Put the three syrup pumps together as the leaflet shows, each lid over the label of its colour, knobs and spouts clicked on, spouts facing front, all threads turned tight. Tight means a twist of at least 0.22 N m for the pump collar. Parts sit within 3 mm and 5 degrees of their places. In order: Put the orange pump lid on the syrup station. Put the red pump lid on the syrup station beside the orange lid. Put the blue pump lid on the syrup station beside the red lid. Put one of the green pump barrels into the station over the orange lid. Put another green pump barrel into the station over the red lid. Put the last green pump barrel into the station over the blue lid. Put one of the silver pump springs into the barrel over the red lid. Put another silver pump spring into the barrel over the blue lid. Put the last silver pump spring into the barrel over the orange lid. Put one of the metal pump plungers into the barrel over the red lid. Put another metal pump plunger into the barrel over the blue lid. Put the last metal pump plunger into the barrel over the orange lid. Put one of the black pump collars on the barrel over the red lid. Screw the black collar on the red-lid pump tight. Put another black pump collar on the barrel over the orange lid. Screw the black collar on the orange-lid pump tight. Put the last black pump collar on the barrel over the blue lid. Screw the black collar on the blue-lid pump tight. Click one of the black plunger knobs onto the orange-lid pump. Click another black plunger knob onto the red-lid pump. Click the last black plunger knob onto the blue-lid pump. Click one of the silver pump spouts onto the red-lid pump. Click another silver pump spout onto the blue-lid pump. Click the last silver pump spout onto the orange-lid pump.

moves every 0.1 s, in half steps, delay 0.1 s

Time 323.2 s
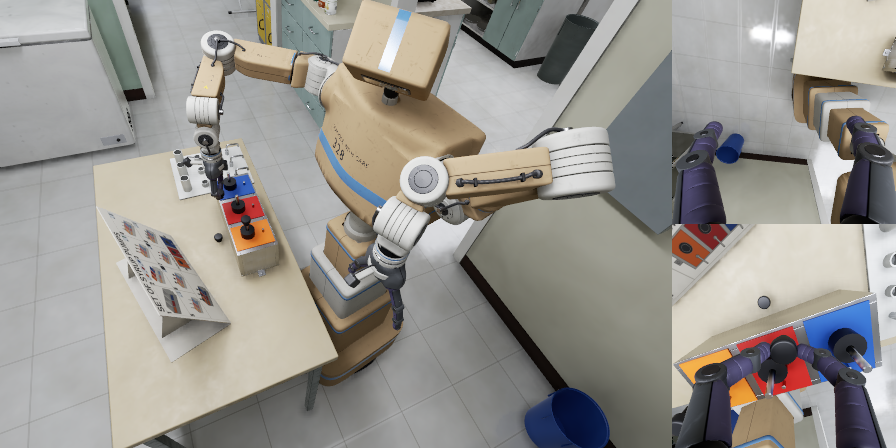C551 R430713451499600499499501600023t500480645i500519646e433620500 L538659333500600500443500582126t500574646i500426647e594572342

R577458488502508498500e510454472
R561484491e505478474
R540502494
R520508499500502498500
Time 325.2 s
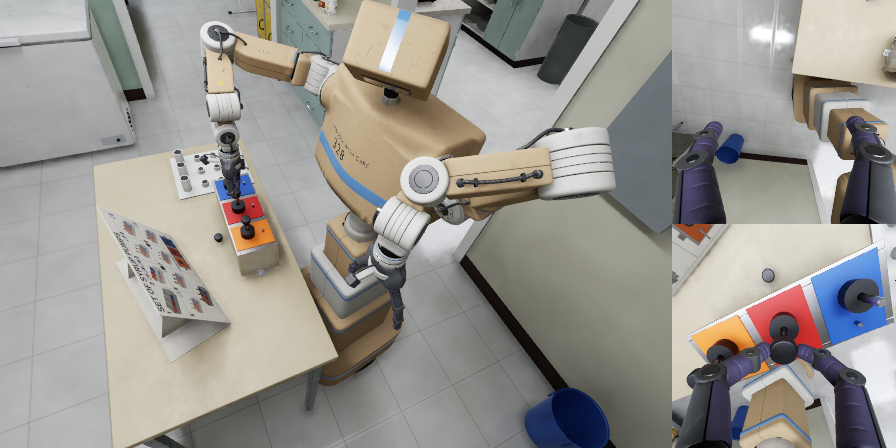C551 R442711448500600500504500600023t500480645i500519646e433617495 L538659333500600500443500582126t500574646i500426647e594572342

R502498502t500520491i500471487
R502502504t500533482i500455471
R502506504t500542473i500446456
R500508502t500540475i500448459
R500510502t500535480i500452467
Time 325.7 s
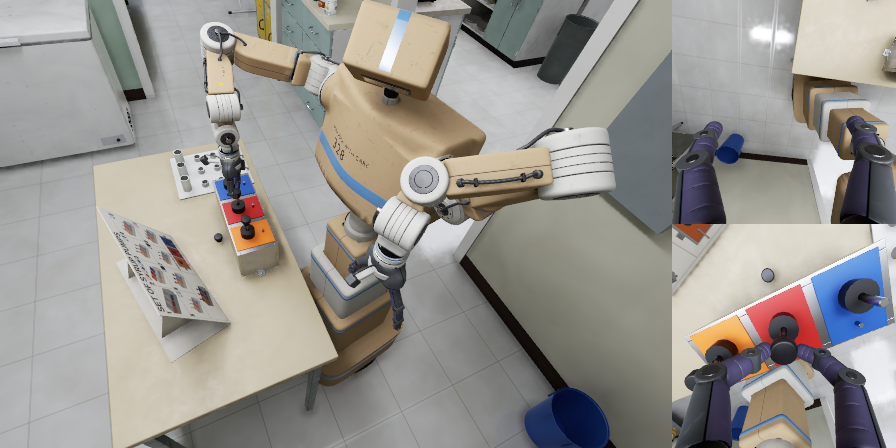C551 R442713448501600500504500600021t500481645i500519646e433618495 L538659333500600500443500582126t500574646i500426647e594572342

R502514502t500529485i500458475
R502516502t500523490i500465482
R502522502t500526488i500461479
R502526502500500500500t500530484i500456473
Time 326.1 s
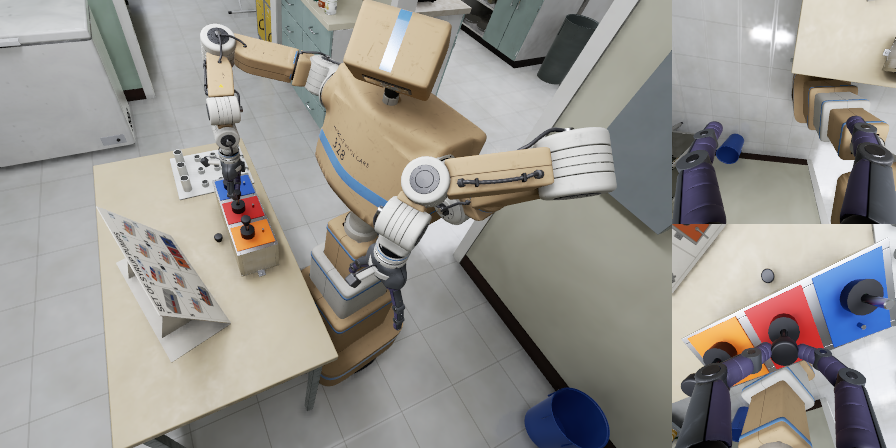C551 R441714448500600500504500600021t500481645i500519646e433619495 L538659333500600500443500582126t500574646i500426647e594572342

R502524504t500534481i500452467
Rt500537477i500448462
Rt500540474i500445456
hold
R502520506t500539474i500445457
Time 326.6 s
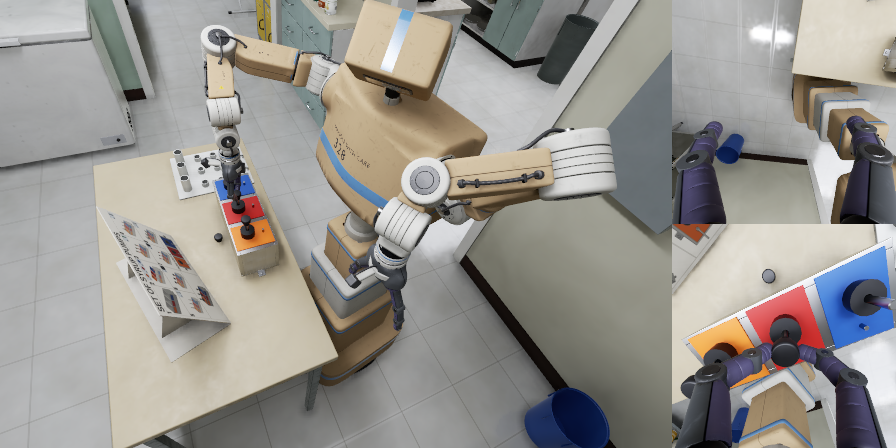C551 R441714448500600500504500600021t500482644i500520644e433620494 L538659332500600500443500582126t500574646i500426647e593572342

R502508506
R502496506t500531483i500454472
R502494506t500511496i500481494
Rt500499500i500501500
R504496502t500497500i500502500
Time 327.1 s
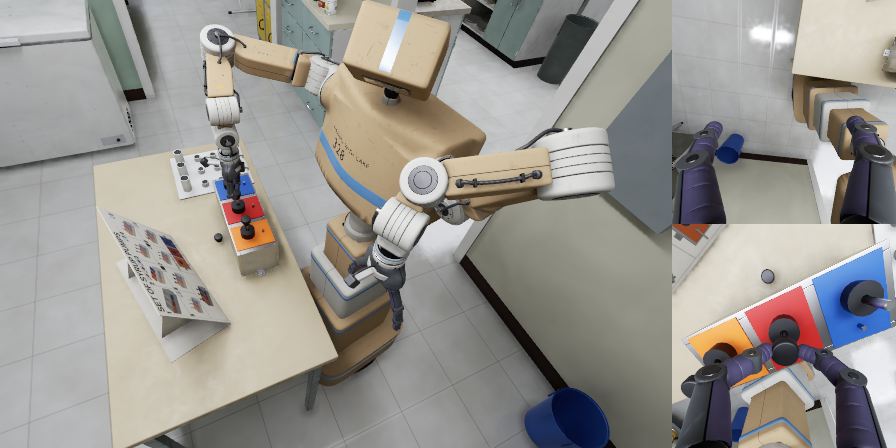C551 R441714448500600500504500600022t500481644i500520646e433619495 L538659332500600500443500582126t500574646i500426647e594572342

Rt500496500i500504500
Rt500493500i500506500
Rt500493501i500507500
Ri500504500
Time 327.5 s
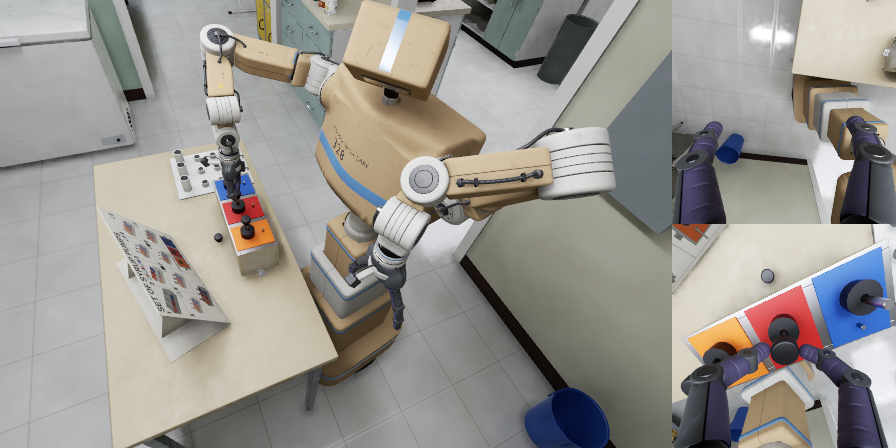C551 R441714448500600500504500600033t500475645i500525646e433619495 L538659333500600500443500582126t500574646i500426647e594572342

Ri500502501
Rt500499501
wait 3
R494484498
R484470493500498500500t500498500i500501500
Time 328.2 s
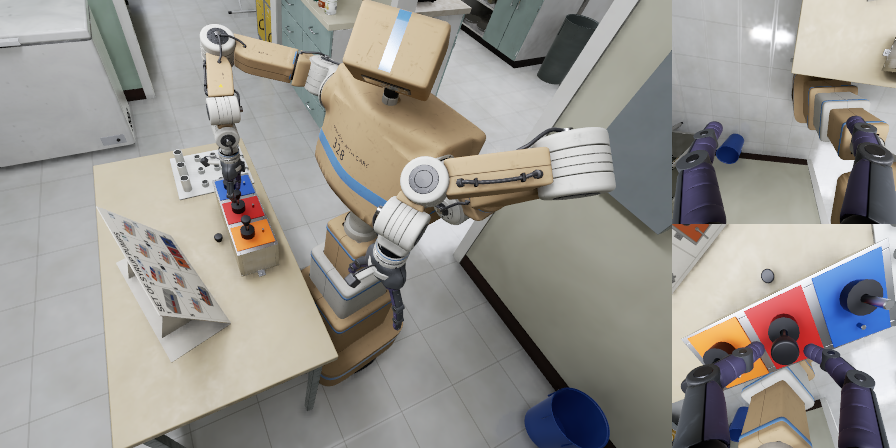C551 R441713448500600500504500600041t500471646i500529647e433619495 L538659333500600500443500582126t500574646i500426647e594572342

R469472488500496500500
R457488482500494500500
R455526479500490500500i500501500
R457564482500486502500
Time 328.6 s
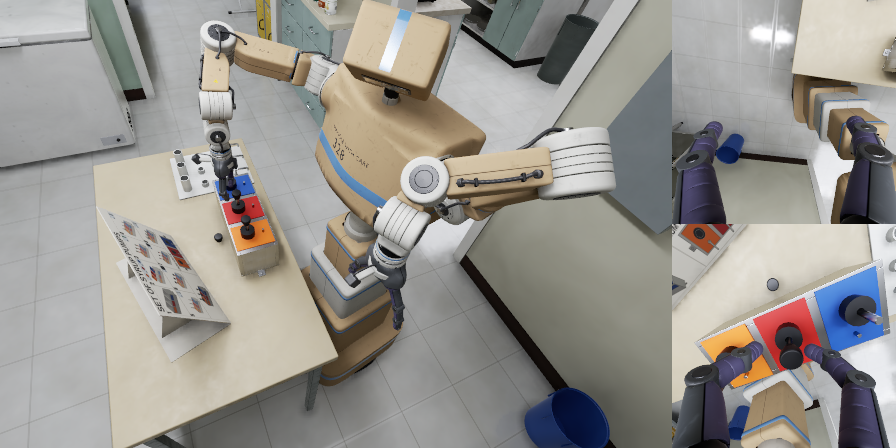C551 R434710445501600500501500600043t500469646i500529647e433618492 L538659333500600500443500582126t500574646i500426647e594572342

R461590486498484502500e496550460
R463602486498484502500e498560458
R469608488498482502500
R476608491498482502500
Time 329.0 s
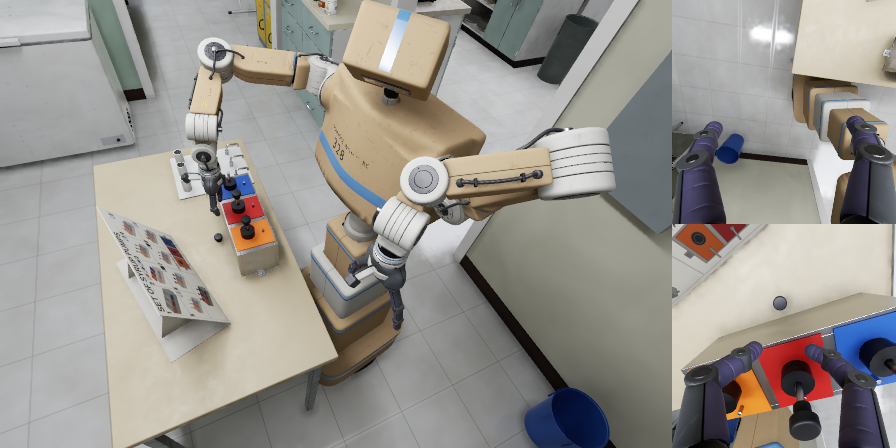C551 R426729441501600500489500599044t500469646i500530647e433630484 L538659333500600500443500582126t500574646i500426647e594572342

R482606493498484502500
R488598495498488502500
R494576498498492504500e513566483
R498548500
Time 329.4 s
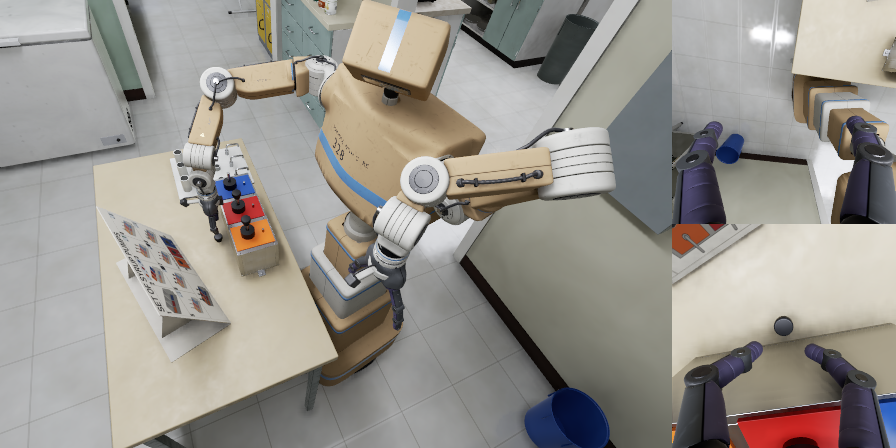C551 R422751439501600500479500598044t500469646i500530647e435645478 L538659333500600500443500582126t500574646i500426647e594572342

R500522502
hold
R502498500500500500500
hold
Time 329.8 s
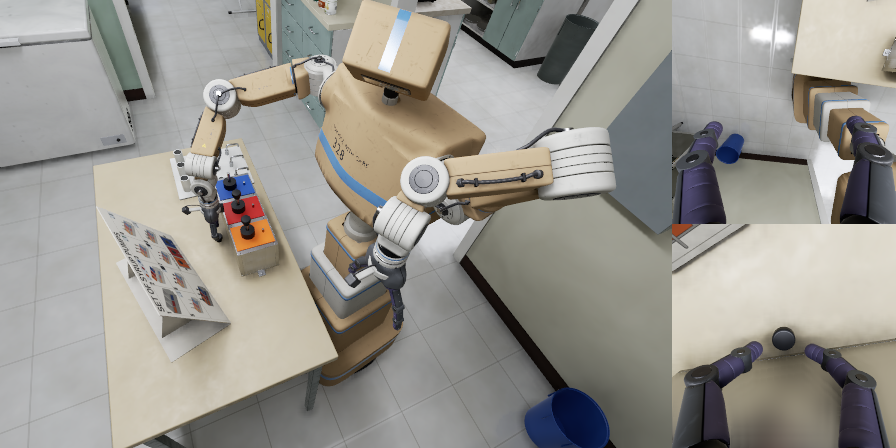C551 R421755439500600500478500598044t500469646i500530647e436647477 L538659333500600500443500582126t500574646i500426647e594572342

hold
R502506502
R502514500
R502524500
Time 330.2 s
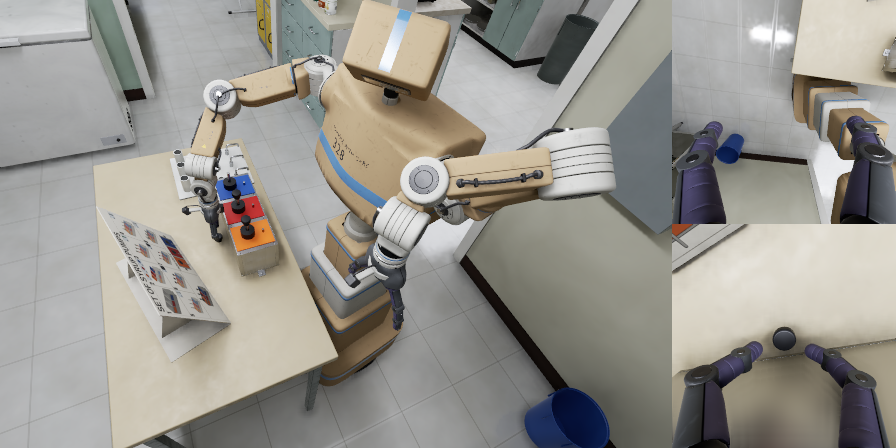C551 R421756439500600500478500598044t500469646i500530647e436649476 L538659333500600500443500582126t500574646i500426647e594572342

R502528502t500505500i500495500
R502524502
R502516502t500505500i500495500
R502508502t500505500i500495500
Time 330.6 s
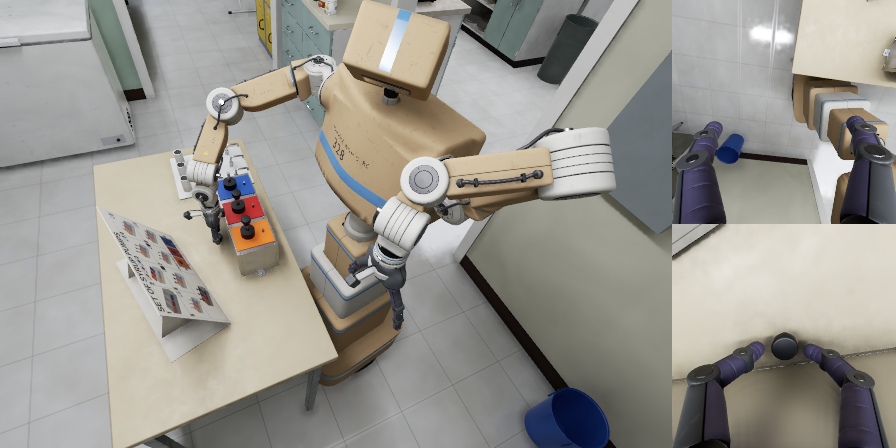C551 R421762439500600500478500598036t500474646i500526647e438653475 L538659333500600500443500582126t500574646i500426647e594572342

Rt500505500i500495500
Rt500505500i500495500
Rt500505500i500495500
Rt500501500i500499500
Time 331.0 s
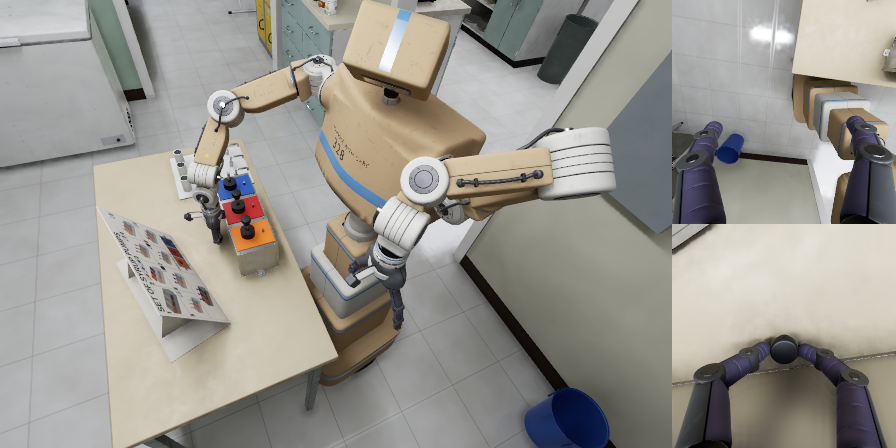C551 R422763439500600500478500598026t500479646i500522647e438653475 L538659333500600500443500582126t500574646i500426647e594572342

Rt500506498i500490497
Rt500512495i500481492
Rt500516493i500475489
R502494502
R500480504t500516494
R498462506500502500500
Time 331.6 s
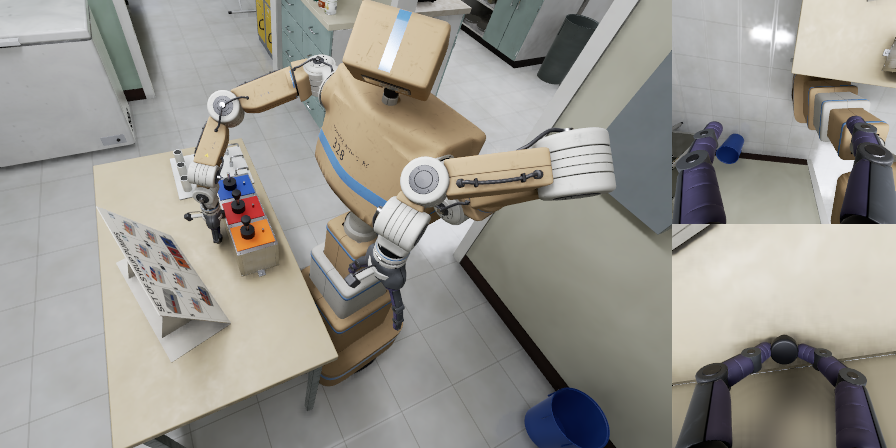C551 R422762439500600500478500598022t500481645i500520646e437652475 L538659333500600500443500582126t500574646i500426647e594572342

R491436516500508500500
R486412527500514500500
R480402541500520500500
R479404553500524498500
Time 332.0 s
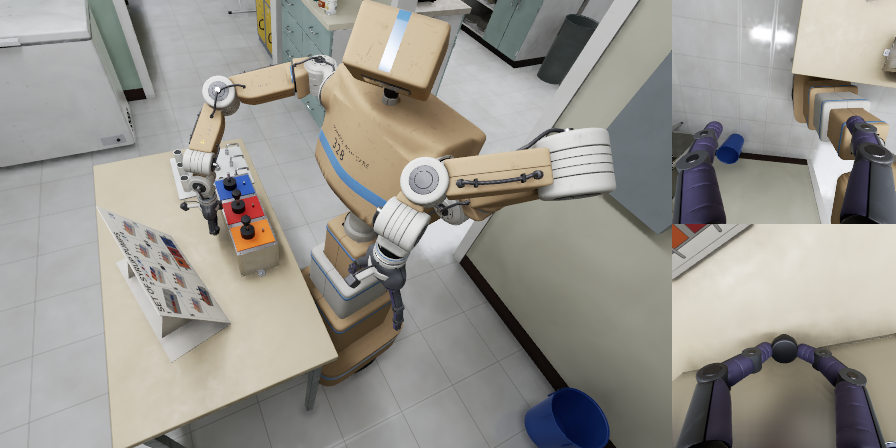C551 R419748443499600500485500599022t500481645i500520646e433641484 L538659333500600500443500582126t500574646i500426647e594572342

R484404563500526498500
R494408570500528498500
R506408568500528500500
R518410569502528498500
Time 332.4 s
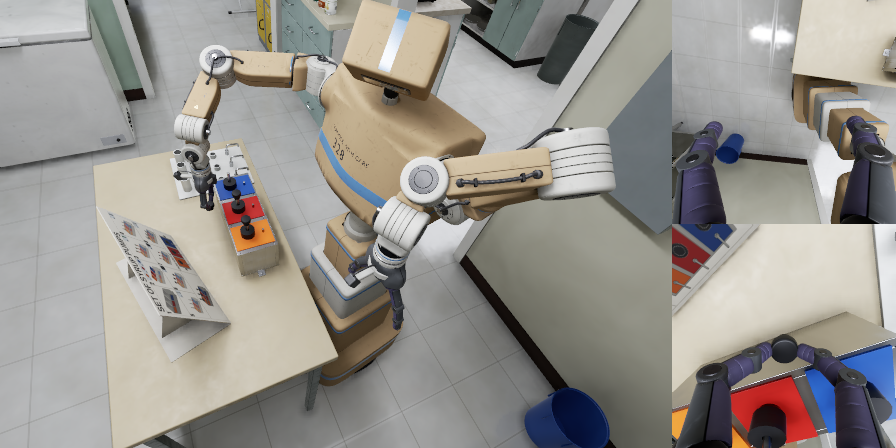C551 R416729456499600499505501600022t500481645i500520646e432629502 L538659333500600500443500582126t500574646i500426647e594572342

R532410564502528498500
R543414558502526498500
R555428549502522498500e521460557
R564448542502518498500e521460547
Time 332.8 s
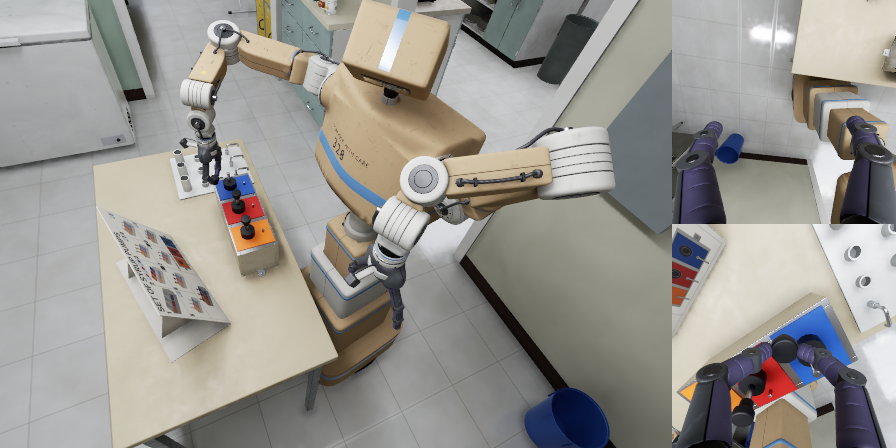C551 R423711468499600499523501597022t500481645i500520646e436621518 L538659333500600500443500582126t500574646i500426647e594572342

R556476529
R541498518502506498500
R522506507
hold
